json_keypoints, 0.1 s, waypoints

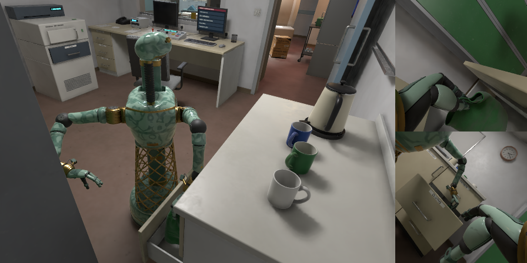R 339 -260 640, 22 52 -83, 34 76 56, 81, tips 13 -11 103, 18 89 104, 4 89 105. L 489 105 587, 18 -17 -97, -71 66 -25, 0, tips 9 -31 106, 15 -41 105, 2 -41 106. Camera 1094 84 1440, -82 13 -56, 12 99 6
{"right": {"points": [312.0, -321.5, 739.2, 321.9, -297.5, 611.6, 355.7, -221.5, 668.2], "thumb": [12.8, -10.5, 103.2], "index": [17.6, 89.5, 104.1], "middle": [3.6, 89.3, 105.4]}, "left": {"points": [466.9, 125.4, 703.1, 481.5, 111.3, 584.4, 495.7, 98.1, 589.4], "thumb": [9.3, -30.6, 105.9], "index": [14.7, -41.1, 104.9], "middle": [2.3, -40.5, 106.0]}}

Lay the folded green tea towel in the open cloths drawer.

{"right": {"points": [311.6, -321.2, 738.8, 321.5, -297.2, 611.3, 356.3, -221.7, 667.8], "thumb": [12.6, -10.3, 103.3], "index": [17.7, 90.9, 103.5], "middle": [3.3, 89.4, 105.7]}, "left": {"points": [466.4, 124.8, 702.8, 481.4, 111.3, 584.1, 495.8, 98.3, 589.1], "thumb": [14.5, -51.7, 98.5], "index": [16.0, -30.3, 100.9], "middle": [3.8, -33.7, 102.3]}}
